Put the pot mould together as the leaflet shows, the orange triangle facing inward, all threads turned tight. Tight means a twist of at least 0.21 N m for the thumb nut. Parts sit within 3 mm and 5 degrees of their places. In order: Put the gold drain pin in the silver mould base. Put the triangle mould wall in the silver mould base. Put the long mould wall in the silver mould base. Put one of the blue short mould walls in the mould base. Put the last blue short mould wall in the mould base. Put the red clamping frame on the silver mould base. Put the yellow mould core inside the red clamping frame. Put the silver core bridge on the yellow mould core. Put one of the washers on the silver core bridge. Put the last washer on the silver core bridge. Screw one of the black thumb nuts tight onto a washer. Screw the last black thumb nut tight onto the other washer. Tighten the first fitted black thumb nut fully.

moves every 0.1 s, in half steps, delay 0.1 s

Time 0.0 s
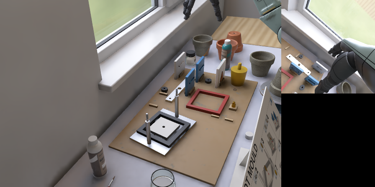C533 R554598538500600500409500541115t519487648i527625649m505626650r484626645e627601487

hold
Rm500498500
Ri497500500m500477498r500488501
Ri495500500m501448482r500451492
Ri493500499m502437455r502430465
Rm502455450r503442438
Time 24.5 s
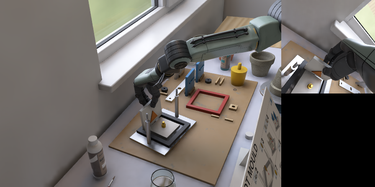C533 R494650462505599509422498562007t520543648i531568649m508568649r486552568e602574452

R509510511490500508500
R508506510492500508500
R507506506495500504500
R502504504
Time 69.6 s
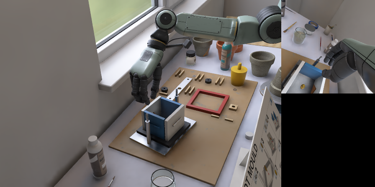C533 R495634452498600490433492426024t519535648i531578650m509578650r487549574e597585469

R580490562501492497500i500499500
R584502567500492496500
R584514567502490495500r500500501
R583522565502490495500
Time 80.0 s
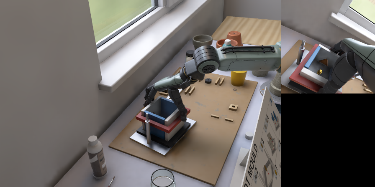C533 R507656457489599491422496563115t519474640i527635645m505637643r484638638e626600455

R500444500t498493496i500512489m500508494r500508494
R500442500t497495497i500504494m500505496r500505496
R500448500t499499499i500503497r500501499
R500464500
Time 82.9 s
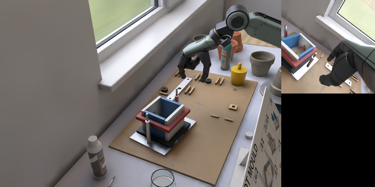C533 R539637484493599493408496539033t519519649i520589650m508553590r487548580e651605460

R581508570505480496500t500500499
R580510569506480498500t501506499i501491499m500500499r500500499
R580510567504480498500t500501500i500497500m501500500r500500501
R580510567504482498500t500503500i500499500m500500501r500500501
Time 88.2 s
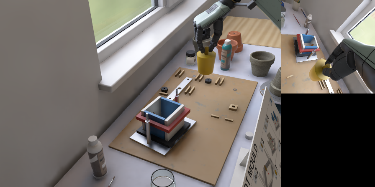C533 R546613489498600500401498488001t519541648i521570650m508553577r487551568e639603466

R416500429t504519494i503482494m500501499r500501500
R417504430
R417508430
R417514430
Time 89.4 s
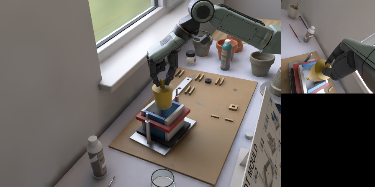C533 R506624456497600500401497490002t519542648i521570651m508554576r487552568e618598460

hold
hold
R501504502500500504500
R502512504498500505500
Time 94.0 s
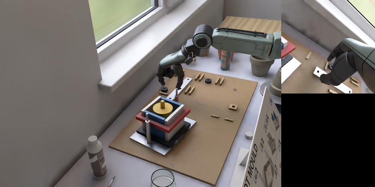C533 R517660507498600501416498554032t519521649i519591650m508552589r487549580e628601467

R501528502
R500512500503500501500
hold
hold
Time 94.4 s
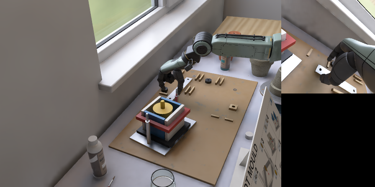C533 R517665507497600502417497555032t519521649i519591650m508552589r487549580e628601467

hold
R500510500t500504500i500497500
R499518498497500499500t500506500i500495500
R501522497i500495500
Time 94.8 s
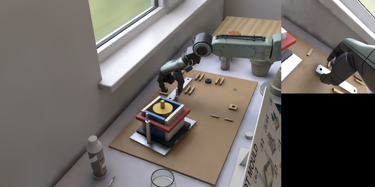C533 R517667507497600502417497555029t519523649i519590650m508552589r487549580e628600467

R501524497498500501500t500505500i500495500
R500522500498498501500t500504500i500495500
R500520500t500504500i500495500
R500514500t500505500i501495500
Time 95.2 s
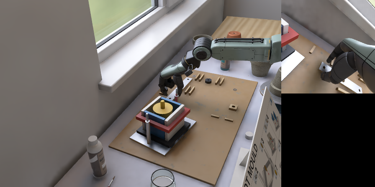C533 R517672507498600500416498554020t519529649i520583650m508552589r487549580e627600468

R500512500t500505500i501495500
R500506500t500505500i501495500
R500504500t500505500i499500500
R502504499t500505500
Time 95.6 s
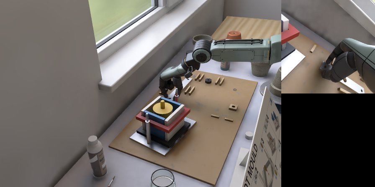C533 R517673507497600500416498554012t520535649i521579650m508552589r487549580e627600468

R502506499t500501500i500499500
Rt500505498i501493498m500500499r500500499
R501506497t500505498i501491498m500500497r500500497
R498508490i501493498m500500496r500500496
R493506479t501505499i501494499m500500496
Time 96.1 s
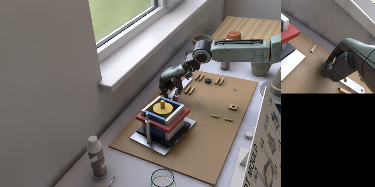C533 R517674507497600500416498554009t519537648i521578650m508553588r487549578e627600468

R489506463499500498500r500501498
R486510456m500500498r500501498
R490512461t501503499i501494499
R492502475t500504499i501494499m500500498r500500498
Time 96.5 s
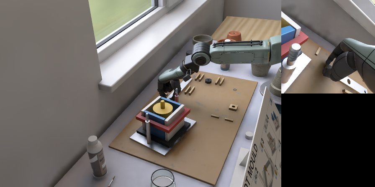C533 R514675499498600500416498555002t520541647i521573649m509553584r487550574e625600466

R495498489t500505499i500495499m500500497r500500497
R498498496t499495502i499505502m499500507r500499506
Rt499497502i499503502
Rt500500502i500500502
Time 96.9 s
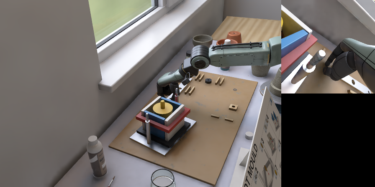C533 R514675497498600500416498555001t520542648i521572650m508552586r487549576e625600466

Rt500504500i500496500
Rt500505500i501494500
Rt500505500i501494500
Rt500498500i500501500
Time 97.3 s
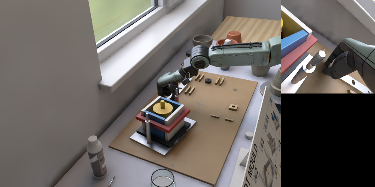C533 R514675497498600500416498554000t520545649i522569650m508553590r487549580e625600466

R501500502t500493500i499506500
R500502504t500489500i499511500
R500502504t500489500i499511500
R500502504503500501500t500489500i499511500
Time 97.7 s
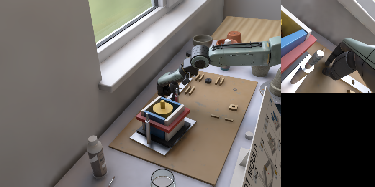C533 R514675498498600500416498555006t520538649i521574650m508553590r487549580e625600466

R500500506t500489500i498511500
R500502504t500491500i499508500
R500502504t500495500
R500502506
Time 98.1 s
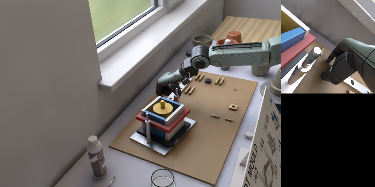C533 R513675499497600501416497554024t520526649i520586650m508553590r487549580e624599466

R500502506502498499500t500498500
R500502506t499498500
R508504518t498499500
R517504532501500502500t497499500
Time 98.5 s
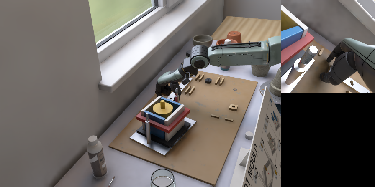C533 R513675500498600501416497554026t521525649i520587650m508553590r487549580e624599466

R524504538
R526504537t496500500
R519504525t496500500
R508504510
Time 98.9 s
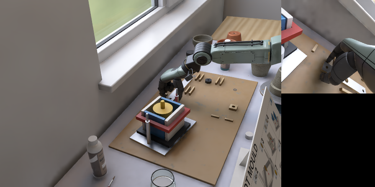C533 R518675507497600501416497554026t521525649i520587650m508553590r487549580e628600468

Rt496499500
hold
Rt497500500i500497500
Rt498504500i500494500
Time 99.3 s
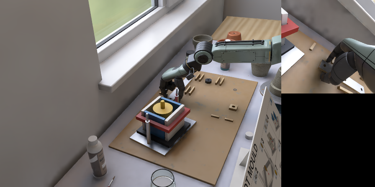C533 R518675508497600501416497554026t520525649i520587650m508553590r487549580e628600468

Rt499505500i500493500
Ri500493500
Rt499505500i500498500
Rt499506499i500499499
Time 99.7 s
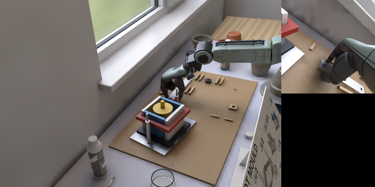C533 R519675508497600501416497554021t521526649i520580651m508553590r487549580e628600468

Rt499507499
hold
Rt499506500
hold
Rt499506500
R499506503t499508499
Rt499509499
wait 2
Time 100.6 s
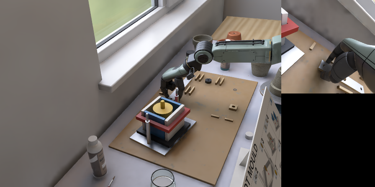C533 R519675508497600501416497554018t521530650i520581650m508553590r487549580e628600468

Rt499508499
Rt499509499
hold
Rt499510499
Rt499506498i500499500
Rt500514496i501492498m500500498r500500498
Rt500521494i502485496m500499496r500500496
Rt501524493i503482495
Rm500500496r500500497
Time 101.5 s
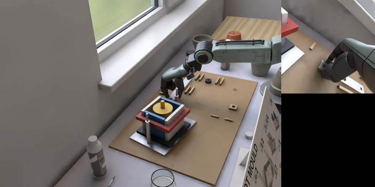C533 R519675508497600501416497554013t520533649i521578649m508552587r487549576e628600468

Rm500500496r500500497
R494506496m500500496r500500497
R491506489m500500496r500501497
R488506481m500500496r500501497
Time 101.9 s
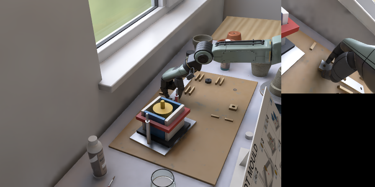C533 R519675507498600501416497554013t519534649i521579650m508552582r487549572e628600468

R487506473
R487506469t505522494m500500497r500501497
R486506467
R489506472i502482495m500501498r500501498
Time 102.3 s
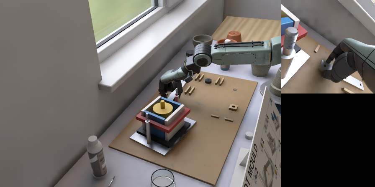C533 R516675502497600502416496554012t517535649i521580650m508552578r487550569e626600466

R491506478
hold
R500506494t507520495m500501499r500501499
hold
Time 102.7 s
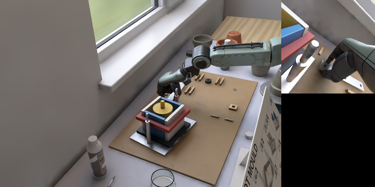C533 R515675499497600502416496554013t518535649i520580650m508554576r487552567e626600466

hold
R500502496t504512497i502489497
R500500496t500502500i500498500
Rt499500500i500501500
R499496498t500499500
R499484498
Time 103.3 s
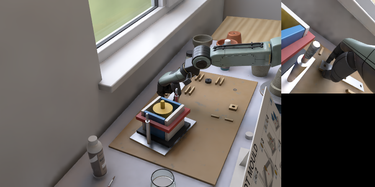C533 R515675499497600502416496554015t518534649i520582650m508554576r487552567e626600466

R500470500t500499500i500500499
R506454508t500495500i499504500m500499503r500499503
R511444521500498500500t501491499i499508500m500498508r500499506
R521454545500494500500t501489499i499510500m500498509r500499506
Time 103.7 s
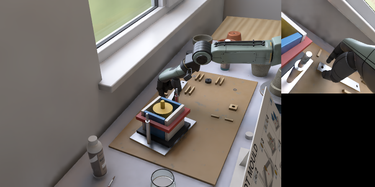C533 R515667500497600502416496554019t518531649i520584650m508553578r487551569e629601466

R532476567499492498500t501492500m500500508r500499506
R534498572499492498500i500502500m500500506r500499505
R531512565500492500500r500498505
R523516545m500500502
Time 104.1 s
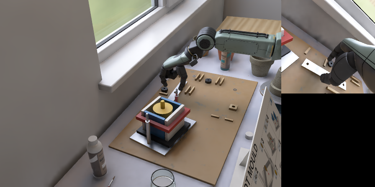C533 R522663514497600501413497549032t519521649i519592650m508552588r487550577e632601469

R513512525502498499500r500499502
R506508510
R502502504500500500500
hold
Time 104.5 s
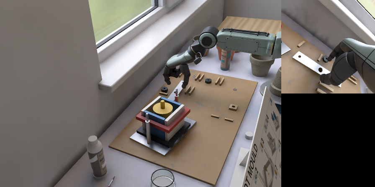C533 R525665519497600502412497547032t519521649i519592650m508552589r487548579e632601470

hold
R499512498t500502500i500498500
R498522496t500505500i500495500
R498526496t500505500
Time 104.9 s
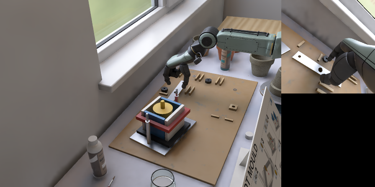C533 R525666519497600501412497547031t519521649i519591650m508552589r487548580e632601470

R499526498t500505500i500495500
R500526500t500504500i500495500
R500522500t500504500
R502518499500502500500t500505500i500495500
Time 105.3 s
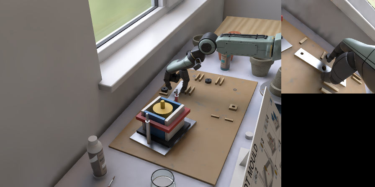C533 R524672518497600501412497547022t519527649i520586650m508552589r487548580e631601470

R500514500t500505500i500495500
Rt500505500i500495500
R500502500t500502500i500495500
Rt501504499i501497499
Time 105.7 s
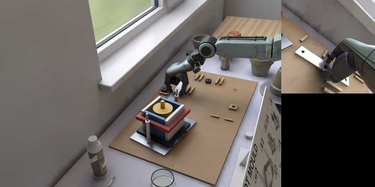C533 R524675518497600501412497548015t519532649i520580650m508552589r487548580e631601471

R502504499t501511497i501490497m500500498r500500498
Rt502518495i503483495m500500496r500500496
R500504500t502520495i503482495
Rt502519495i503482495m500500496r500500496
Rm500500496r500500497
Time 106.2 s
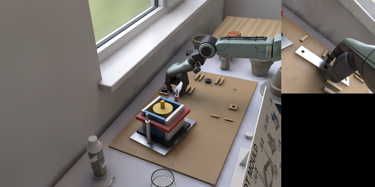C533 R525675518497600501412497548013t519533649i521579650m508552586r487548576e631601471

R499494498m500500496r500500497
R499478498m500500496r500501497
R498450496
R497424493m500500496r500501497
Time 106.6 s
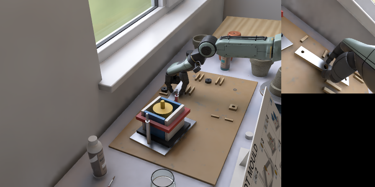C533 R524672518497600501412497548013t520534649i521579650m508552580r487549572e632601470

R494408481
R491406467500502500500m500501497r500501497
R484414450500506500500
R480422437499506498500
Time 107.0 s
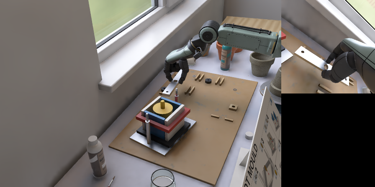C533 R523653512496600502413496549013t519534649i521579650m508553576r487550568e633602467

R478432425499506498500m500501500r500502499
R476442417500506500500
R473456409500508500500
R472466406499508498500
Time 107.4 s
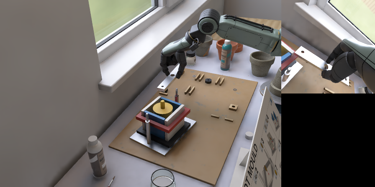C533 R519641498497600502415496553014t519534649i521579650m508554576r487552567e631601465

R471476404497508499500
R473484403498508501500
R473492403500506500500
R474496405500506500500
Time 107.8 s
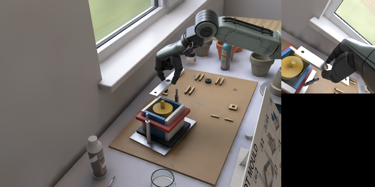C533 R512635474497600502419496559014t519534649i521579650m508554576r487552567e623599458

R477502419498506501500
R482506436497506499500
R489506457
R494504474500502500500
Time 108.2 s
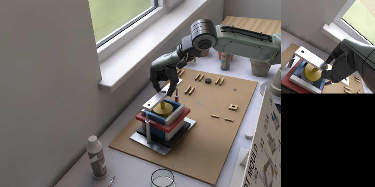C533 R507636458498600502422497562014t519534649i521579650m508554576r487552567e618597453

R498504490
hold
hold
hold
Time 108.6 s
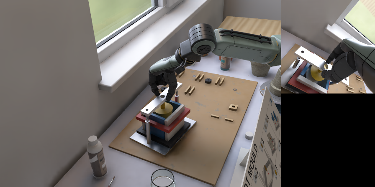C533 R506637456498600503422496563014t519534649i521579650m508554576r487552567e618597452

R500502500499500503500
R500506500499502503500
R502512499501502502500
R500518500
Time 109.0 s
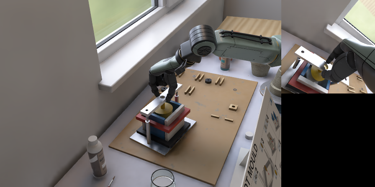C533 R506638456496600502423496564014t519534649i521579650m508554576r487552567e618597452

R500530500
R500536500
R502530499
R502520499
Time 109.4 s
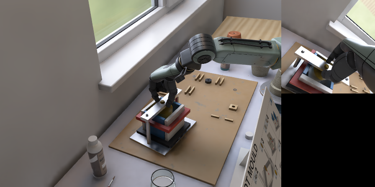C533 R506644456496600503423495564014t519534649i521579650m508554576r487552567e619598452

R503522501
hold
hold
hold
